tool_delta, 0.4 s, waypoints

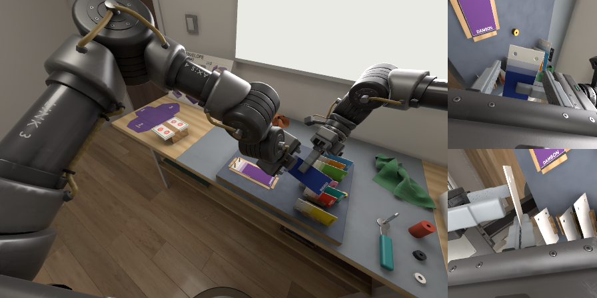R 238 393 327, -55 72 -42, 57 69 44, 1. L 193 382 347, 56 72 41, 58 -69 43, 71. Base. Camera 1351, 0 69 72, 100 0 0

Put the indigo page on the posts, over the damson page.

R503500499505501502499 L500501508499500500500 B500500500
